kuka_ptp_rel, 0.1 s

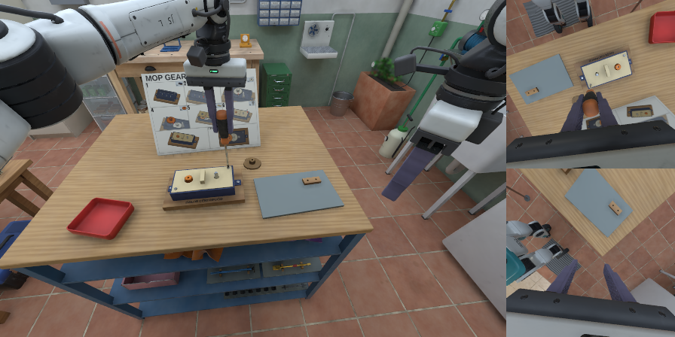R joints 100 58 -79 110 -78 107 9, 409 -270 1089, 0 0 -100, 72 -70 0, 64. L joints 105 6 -98 42 -76 97 34, 605 100 1081, 0 1 -100, 2 100 1, 29. Torso joints 398. Camera 151 3 1371, 71 2 -70, 3 -100 0

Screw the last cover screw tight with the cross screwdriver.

L: PTP_REL {A1 -0.22, A2 0.22, A3 0.64, A4 0.21, A5 -0.54, A6 0.13, A7 -12.73}
L: GRIP(0.2)
